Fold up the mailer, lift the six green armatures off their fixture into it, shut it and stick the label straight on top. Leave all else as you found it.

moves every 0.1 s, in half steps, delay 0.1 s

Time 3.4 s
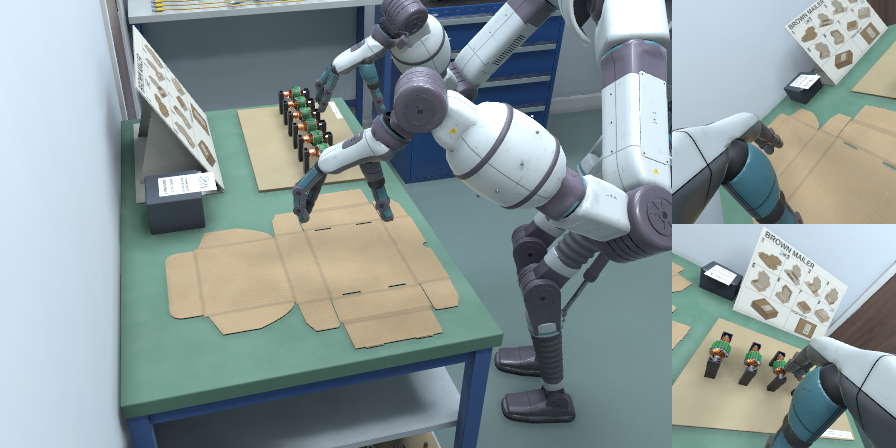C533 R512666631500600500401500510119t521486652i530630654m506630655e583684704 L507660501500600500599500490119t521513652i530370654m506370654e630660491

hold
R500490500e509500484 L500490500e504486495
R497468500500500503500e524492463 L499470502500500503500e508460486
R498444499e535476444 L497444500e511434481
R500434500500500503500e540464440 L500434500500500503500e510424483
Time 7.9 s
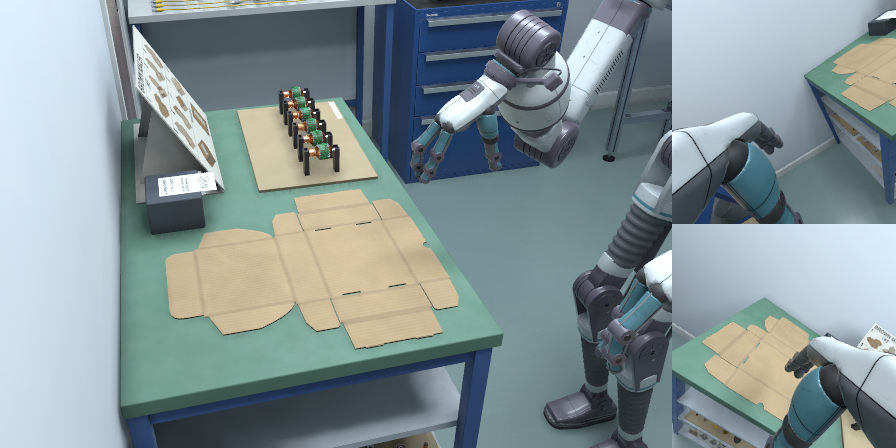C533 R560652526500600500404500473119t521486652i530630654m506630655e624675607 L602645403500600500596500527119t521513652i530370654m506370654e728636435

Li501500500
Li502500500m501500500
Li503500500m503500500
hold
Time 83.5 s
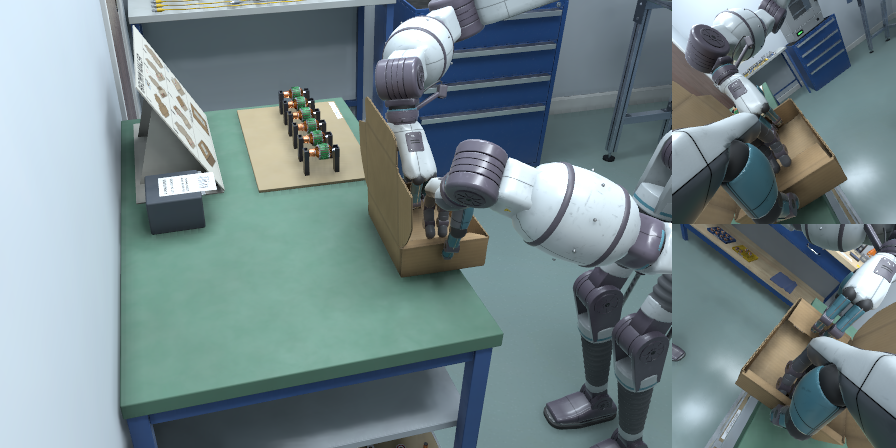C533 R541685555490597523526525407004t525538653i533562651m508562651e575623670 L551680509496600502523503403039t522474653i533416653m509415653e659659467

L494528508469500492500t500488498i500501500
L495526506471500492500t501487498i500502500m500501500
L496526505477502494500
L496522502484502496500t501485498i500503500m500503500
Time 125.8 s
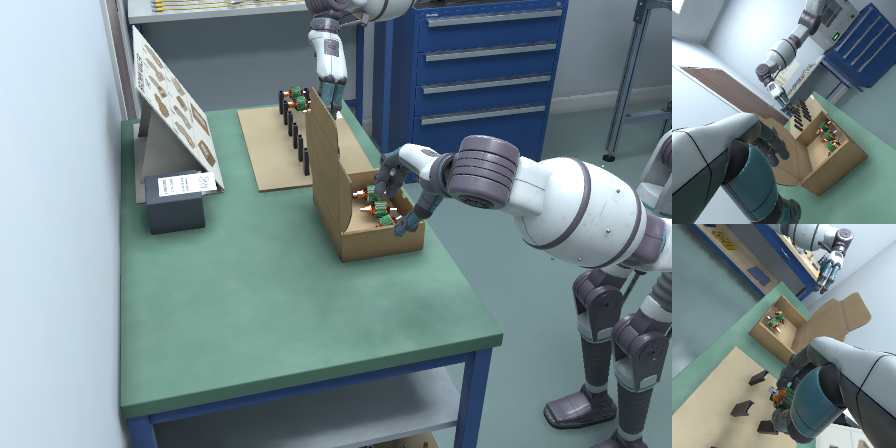C533 R495659605474597504518509402030t522537652i533587654m508587654e584609700 L527652492458587525525537411062t521483653i534401654m509401654e653656468

R531504385e473514449
R529500385500502500500e471512445
R529500385e472512440
R529502385e472512433
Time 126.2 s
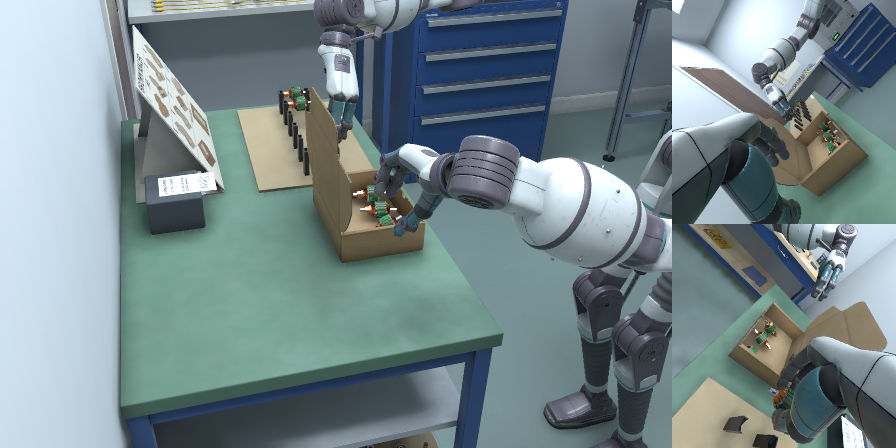C533 R501660582475597505516510402030t522537652i533587654m508587654e578612689 L527652492458587525525537411062t521483653i534401654m509401654e653656468

R529512385502500501500e473514429
R525520387504500501500e473514421
R524542399506500502500e479520423
R518560414e487526432
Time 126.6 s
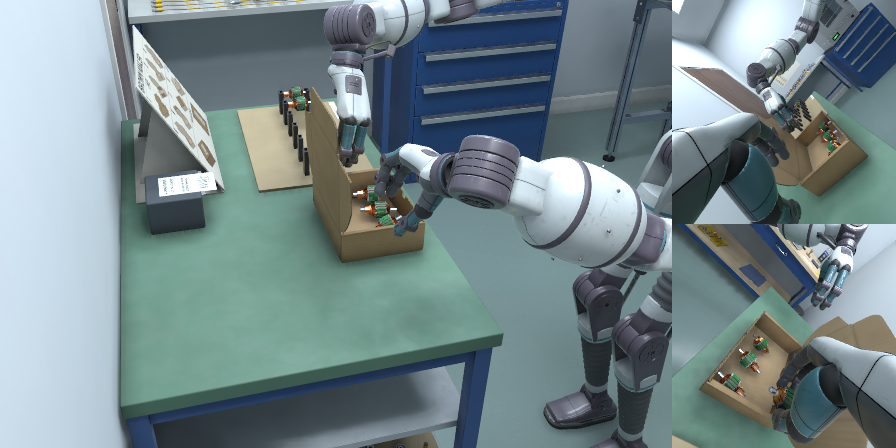C533 R506664560475596508516513402030t522537652i533587654m509587654e573615673 L527653492458587525525537411062t521483653i534401654m509401654e653656468

R509580443503500502500
R500592476
R494584498
R495564506
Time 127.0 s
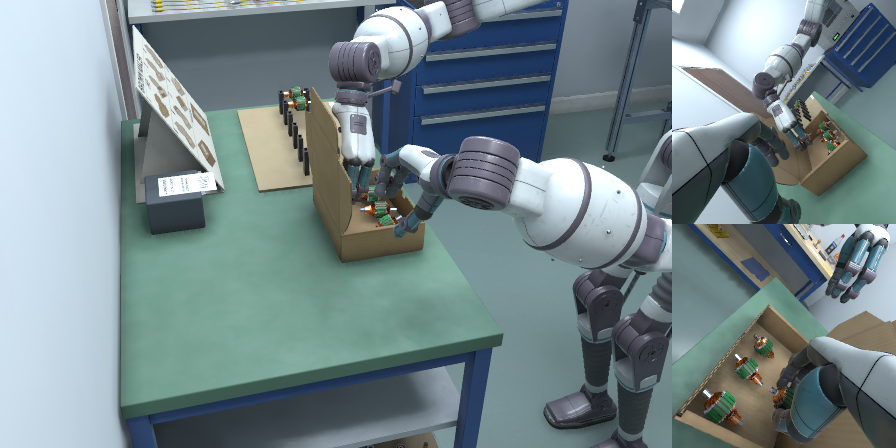C533 R507681552474596510516515402030t522537652i533587654m509587654e573622665 L527652492458587525525537411062t521483653i534401654m509401654e653656468

R498540506t501514496i499492498m500493498
R500518503t500501500i500499500m500499500
R503494500t500499500i500501500m500501500
R507470497
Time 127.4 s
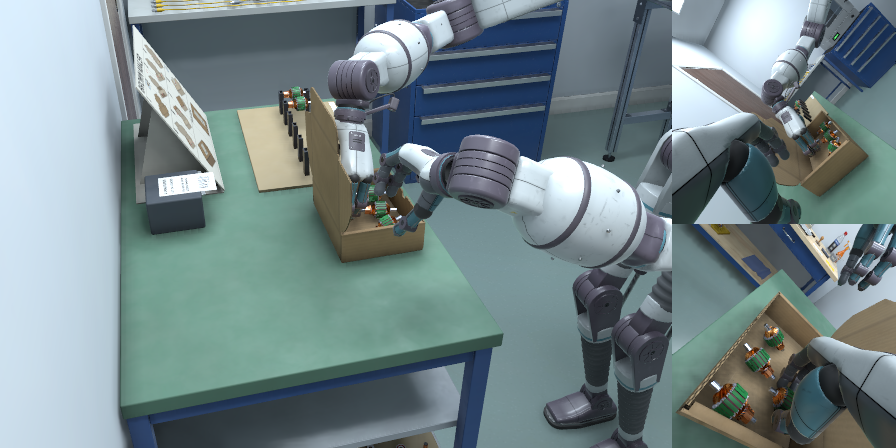C533 R507686553474596510516514402033t522535653i534588654m509588654e575624665 L527652492458587525525537411062t521483653i534401654m509401654e653656468

R510452497
R510440500
R510436507t500496500i500503500m500503500e490470517
R509432519t500493500i500503500m500502500e491466526
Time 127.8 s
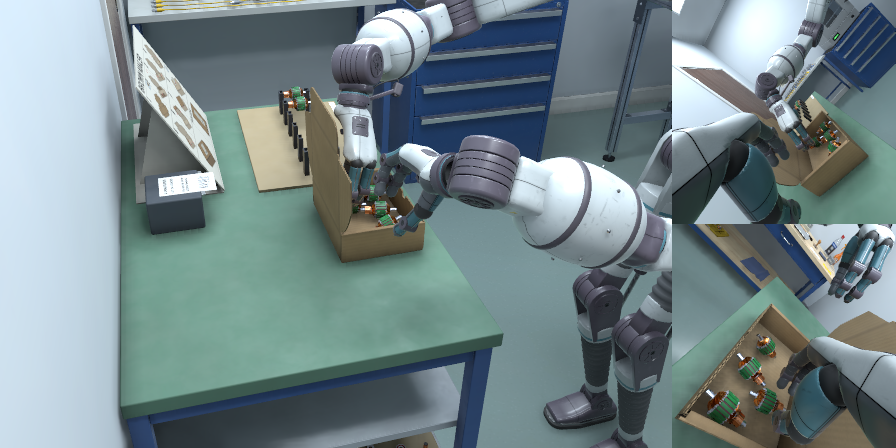C533 R509675553473596509516514402035t522534652i534589654m509589654e573620668 L527652492458587525525538411062t521483653i534401654m509401654e653656468

R501432543494500498500t500492501m500502500
R495442578486500495500
R489456608482500494500t500497501i500499500
R485466620481500496500t500498500m500499500
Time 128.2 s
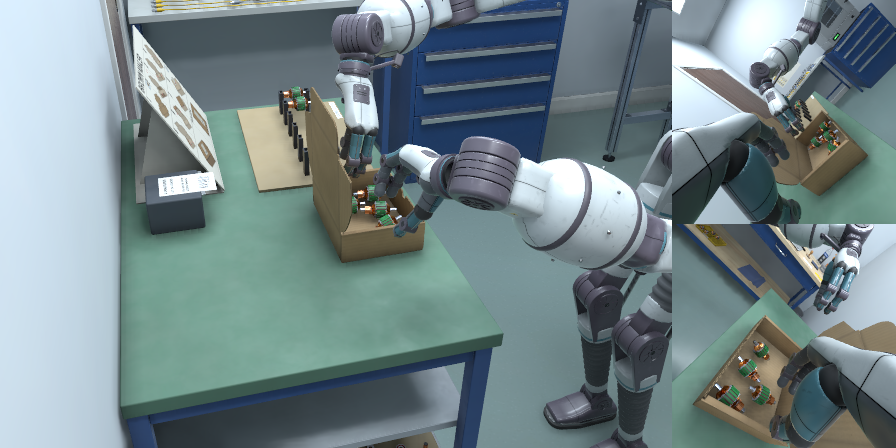C533 R508663566475597502516507402044t522527653i534591654m509591654e577616681 L527653491458587525525538411062t521483653i534401654m509401654e653656468

R481476619485500497500e541488591
R479488615e537484579
R477496614497500498500e534484569
R477500614e534486562
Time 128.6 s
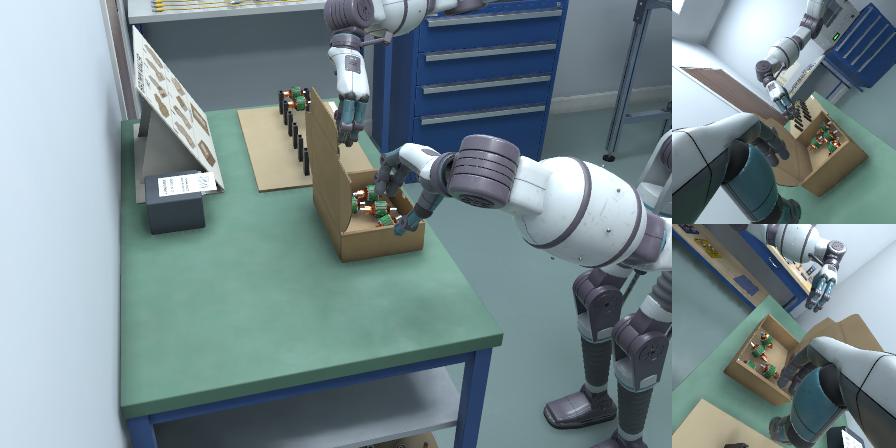C533 R504659588476597495516499401045t522525653i534590654m509590654e584613698 L527652492458587525525538411062t521483653i534401654m509401654e653656468

R473500616499498502500e535486557
R471498615e533484551
R470500617e529486545
R471504612500500500500e527486541
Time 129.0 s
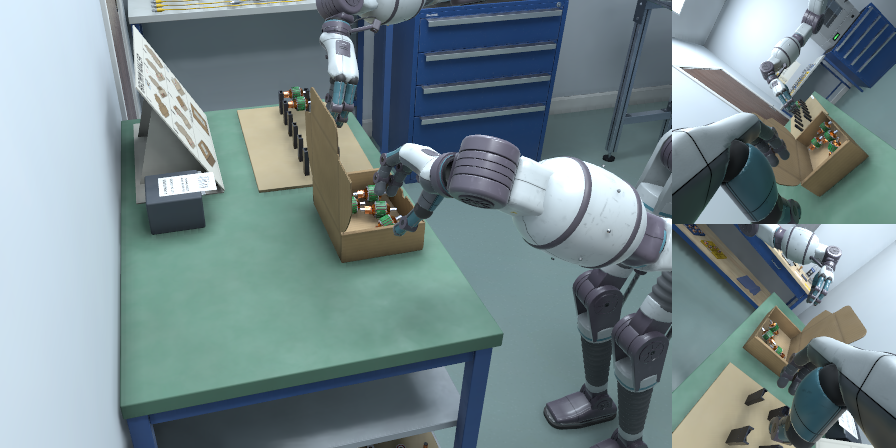C533 R499659612475597494517499402045t522525653i534590654m509590654e591611709 L527652492458587525525538411062t521483653i534401654m509401654e653656468

R467500611500498503500
R465498610499498504500
R464498612499498504500
R464502612500498503500
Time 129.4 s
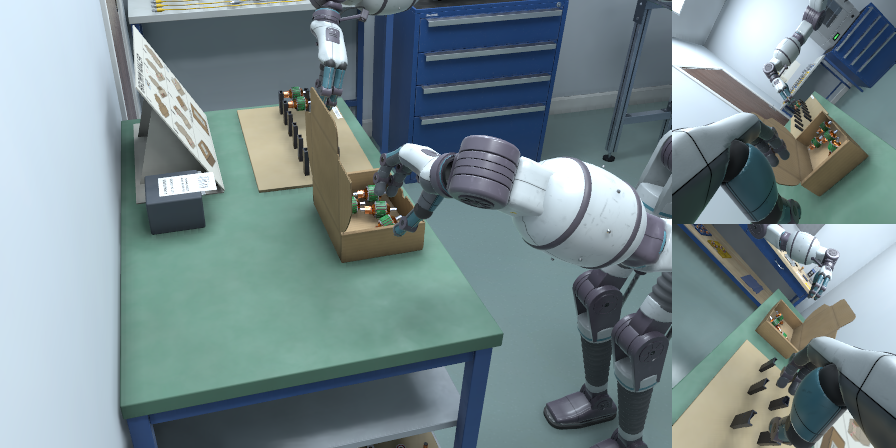C533 R492659634473596493519498402045t522525653i534590654m509590654e596609715 L527652492458587525525538411062t521483653i534401654m509401654e653656468

R460500610501498506500e508486513
R459500608503498507500e503484510
R456500609503496507500e499486504
R457504607503496507500e492492497
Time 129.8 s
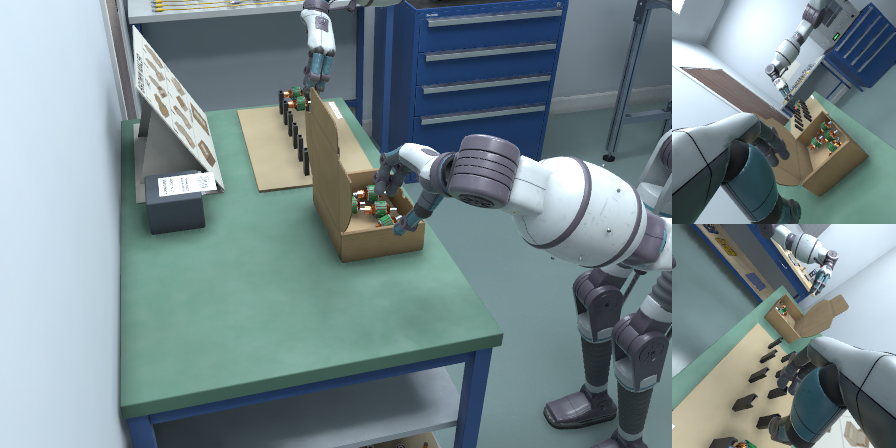C533 R484659656469595492521499402045t522525653i534590654m509590654e597606717 L527652492458587525525537411062t521483653i534401654m509401654e653656468

R465504583501496506500
R478496544
hold
hold
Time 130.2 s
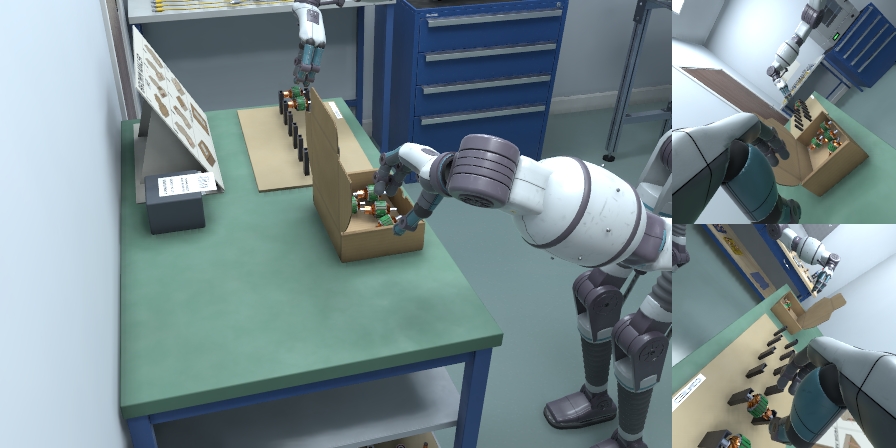C533 R479659667467594491523499403045t522525653i534590654m509590654e595606716 L527652492458587525525537411062t521483653i534401654m509401654e653656468

hold
hold
R502502501
R498516499506502495500
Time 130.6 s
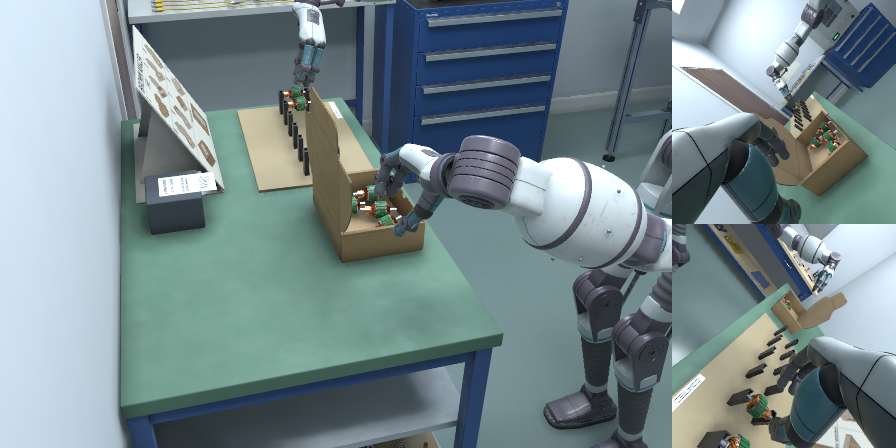C533 R479659667467594492523500403045t522525653i534590654m509590654e595606716 L527652492458587525525537411062t521483653i534401654m509401654e653656468

R494538498517502487500
R492558494525502479500i500501500
R492568494529502477500
R494562495524502480500
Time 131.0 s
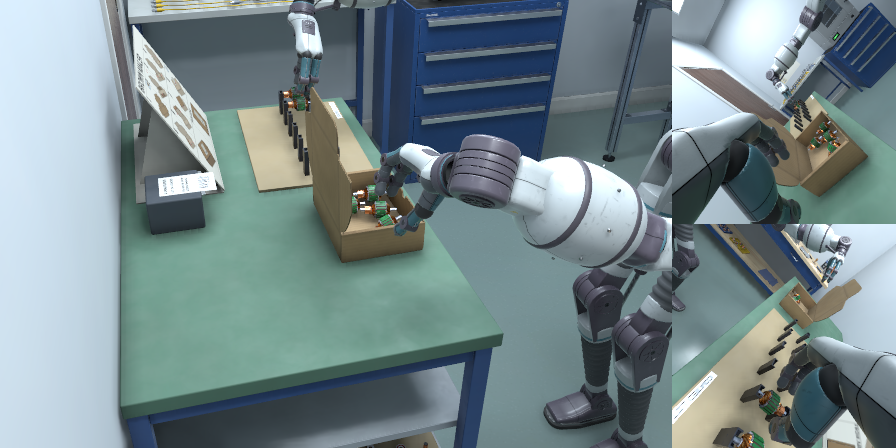C533 R479669667478597506522511403045t522525653i534591654m509590654e589607708 L527652492458587525525537411062t521483653i534401654m509401654e653656468

R498552499515502489500
R500534503i500499500
Ri500497500m501499500
R501504506
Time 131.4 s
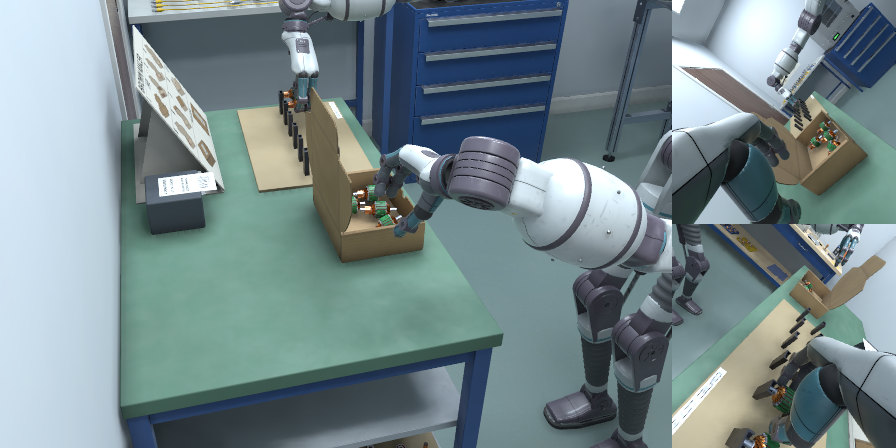C533 R479677667483598512522516404046t522526653i534592654m509592655e585608702 L527652492458587525525537411062t521483653i534401654m509401654e653656468

hold
R500502503t500502501i500501500m500499500
Rt500505501m499500500
Rt500508500
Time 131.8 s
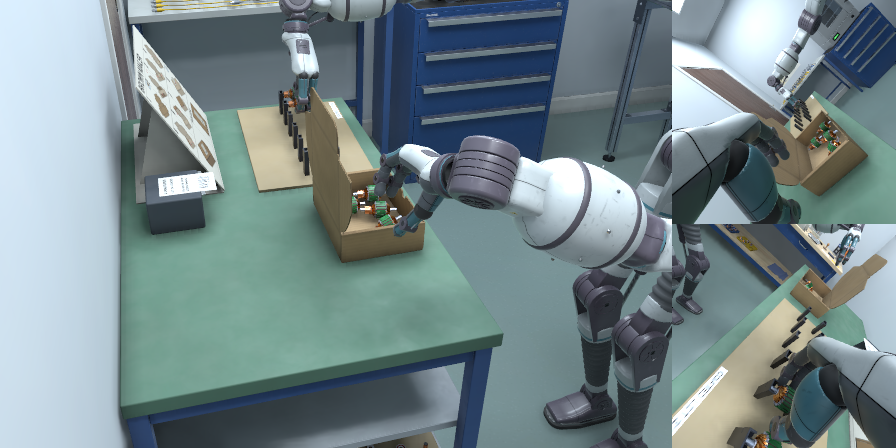C533 R479677667483598512522516404044t522528654i534592655m509592655e586608703 L527652492458587525525537411062t521483653i534401654m509401654e653656468

Rt500505500m500499500
Rt500504500m500499500
Rt500503500
Rt500502499i499498500m500497499
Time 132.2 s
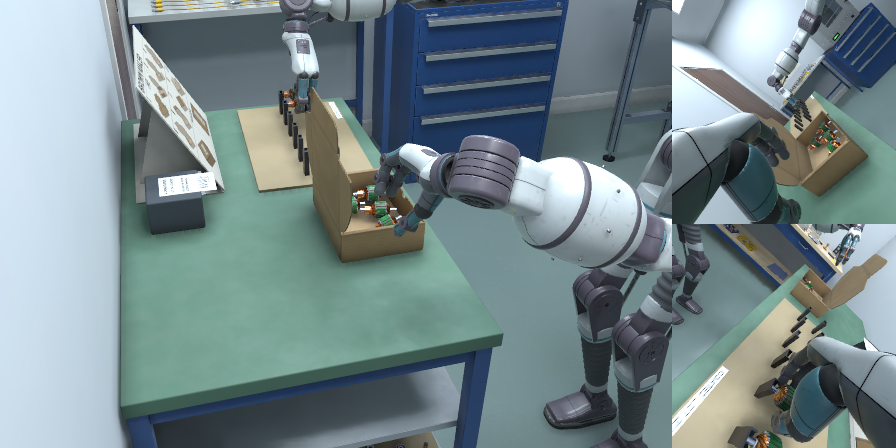C533 R479677667483598512522516404038t522535653i534592655m509593655e586608703 L527652492458587525525537411062t521483653i534401654m509401654e653656468

Rt501511497i499493499m500492498
Rt502522493i499487498m500487496
Rt503528490i499484497m500484495
R500492500
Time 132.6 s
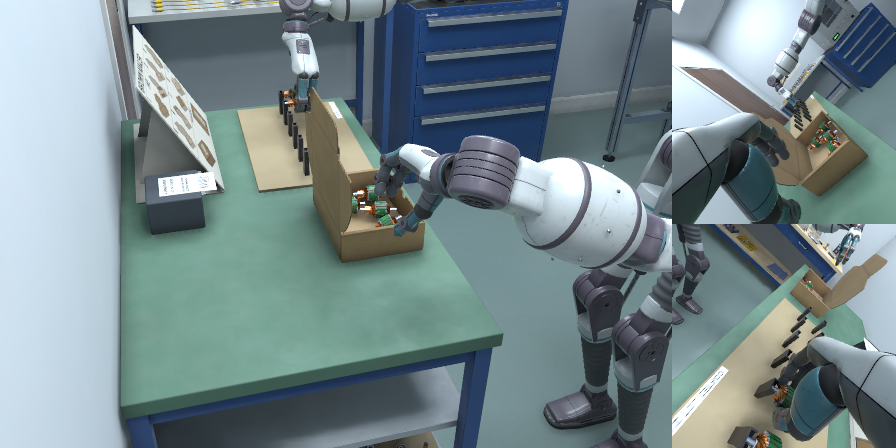C533 R479677667483598512522516404030t522539652i534589654m509590654e586608703 L527652492458587525525537411062t521483653i534401654m509401654e653656468

R500480500t502528490i498485497m499484495
R500462500499500502500t502525491i498487497m499486496e502480514
R502442501495500504500t501519494i498490498m500489497
R503430502490500507500t502520493i499489498
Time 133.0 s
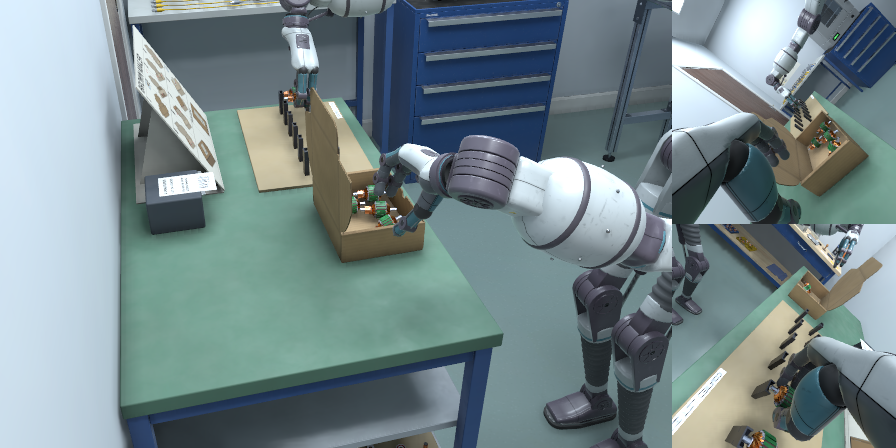C533 R479671667482598511522515404030t522539652i534589654m508590654e586605705 L527652492458587525525537411062t521483653i534401654m509401654e653656468

R503426502483498513500t502524492i499488497m500487496
R503444502483498513500t502527490i498486496m500485495
R502470504t502528489i498485496
hold
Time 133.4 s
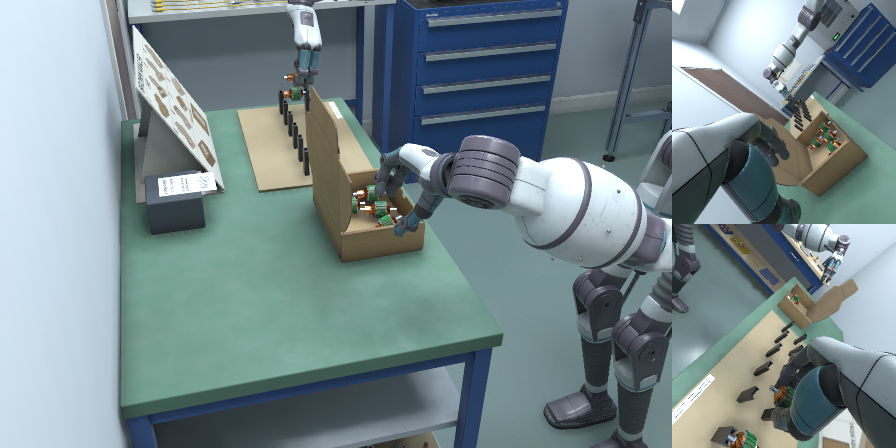C533 R479659667475597502522508403030t522539652i534588654m509590654e591604711 L527652492458587525524538411062t521483653i534401654m509401654e653656468

Rm499485495
hold
R503498492
R513498458
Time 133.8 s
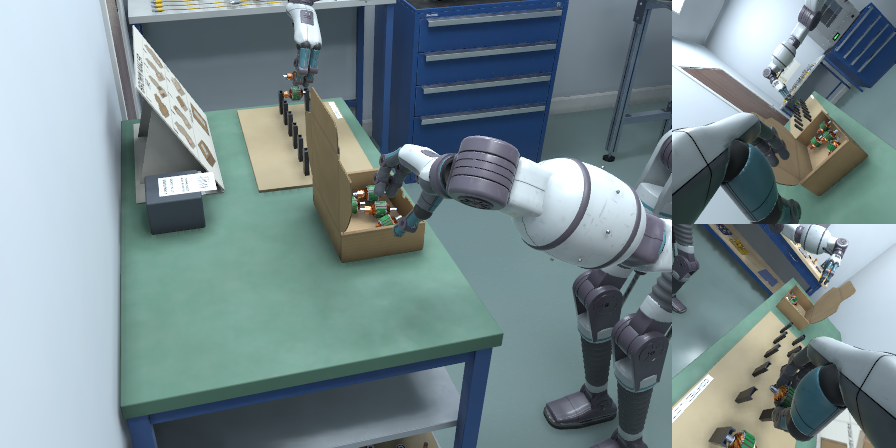C533 R479659667475597502522508403029t522539652i534588654m508590654e590604711 L527652492458587525525537411062t521483653i534401654m509401654e653656468

R525498417497502500500e506506505
R531500392e506510502
R532498390496504499500e503510500
R531500389e499514492
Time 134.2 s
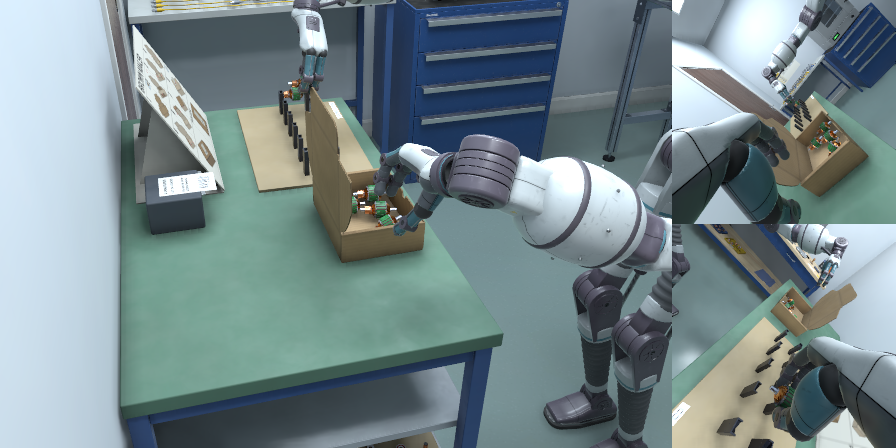C533 R484659648475597501520507402029t522539652i534588654m508590654e591605711 L527652492458587525525537411062t521483653i534401654m509401654e653656468

R532500390496502499500e495514486
R531498389494502501500e491514481
R531498389e488514479
R531500389496502499500e484516474
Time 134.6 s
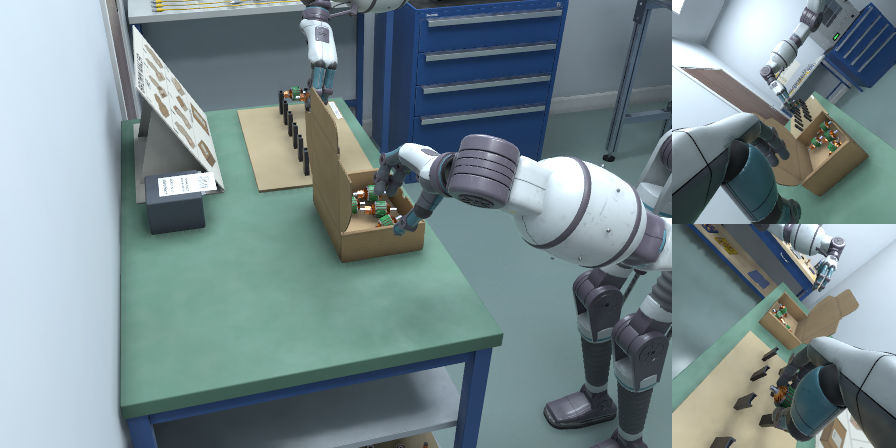C533 R490660626475597500519505402029t522539652i534588654m508590654e590608708 L527652492458587525525537411062t521483653i534401654m509401654e653656468

R531500389e482516470
R528496389496500499500e480516466
R530500391496500499500e479516460
R531504389496502499500e479518458
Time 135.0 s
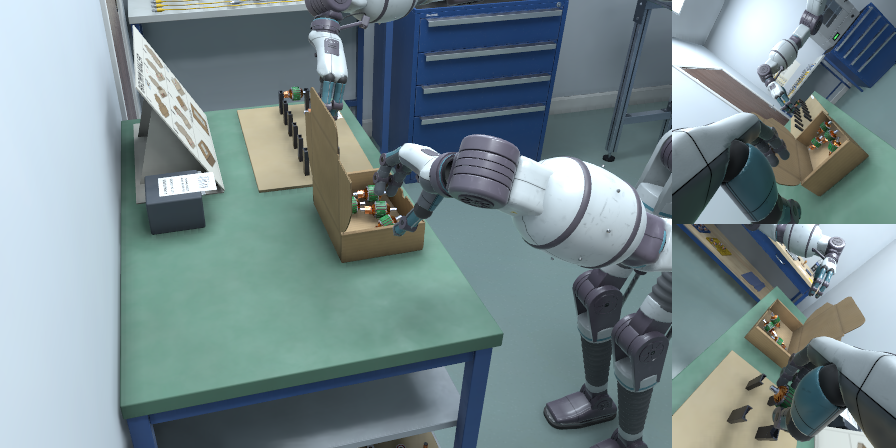C533 R496660604476597498518503402029t522539652i534588654m508590654e586611701 L527653492458587525525537411062t521483653i534401654m509401654e653656468

R528498389e477514454
R528498389e475514450
R527502387497500500500e474514444
R526498388e473512441
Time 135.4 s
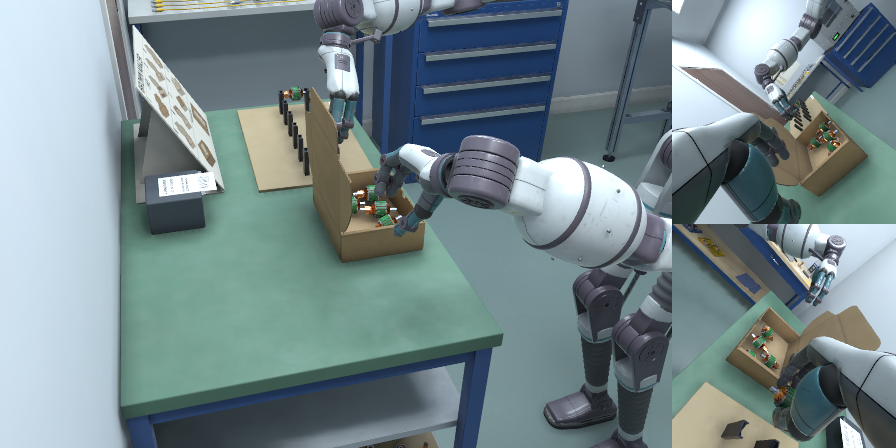C533 R502660582476597497517501401029t522539652i534588654m508590654e580614691 L527653492458587525525537411062t521483653i534401654m509401654e653656468

R525498390e473512439
R528504389498500499500e474514434
R526504388e476514431
R524510392e480514429
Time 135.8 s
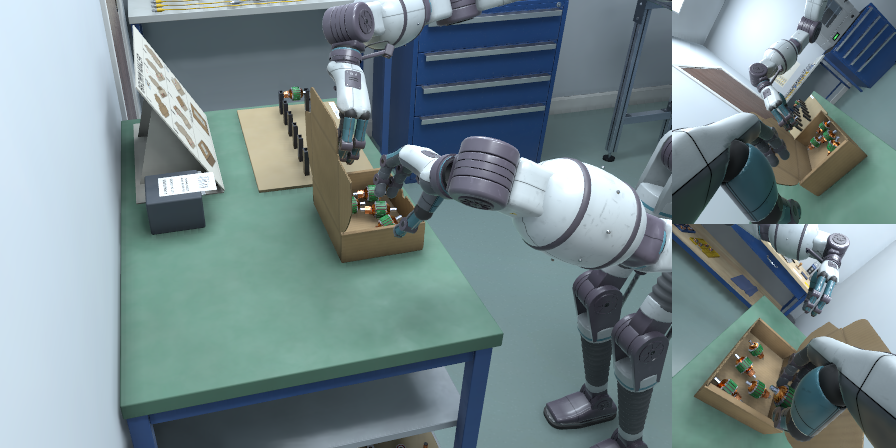C533 R507661560477597497517500401029t522539652i534588654m508590654e575617678 L527652492458587525525537411062t521483653i534401654m509401654e653656468

R525530397e485520428
R522558412e492532435
R511574429e500536446
R502586460e508538461
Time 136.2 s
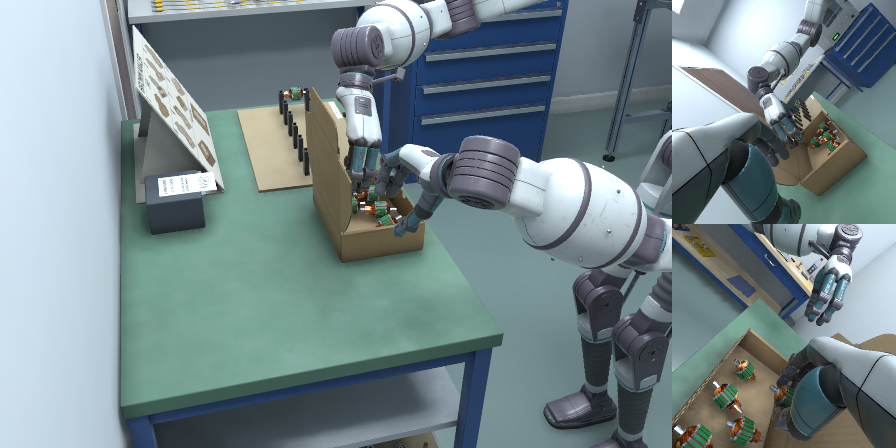C533 R510670541477597497517501401029t522539652i534588654m508590654e573622664 L527653492458587525525537411062t521483653i534401654m509401654e653656468

R497588480e513538475
R498572496e514530488
R500554503
R497524510
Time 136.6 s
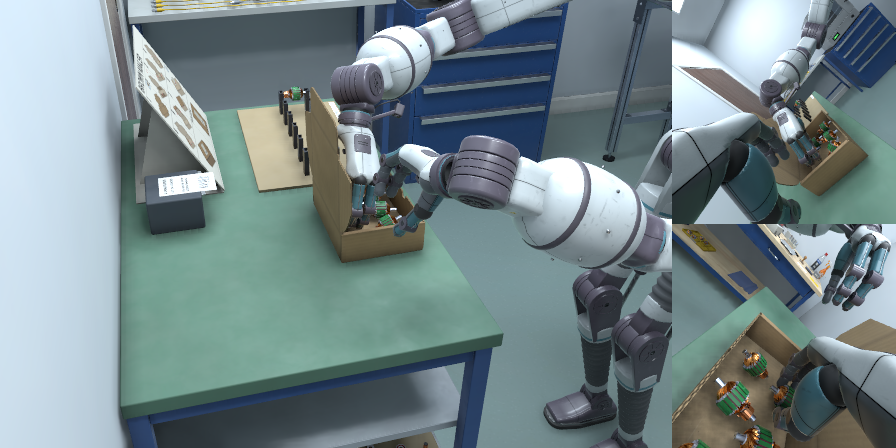C533 R510685539477597497517501401029t522539652i534588654m508590654e575628660 L527652492458587525525537411062t521483653i534401654m509401654e653656468

R495510521
R493502527
R493500527
R494498518
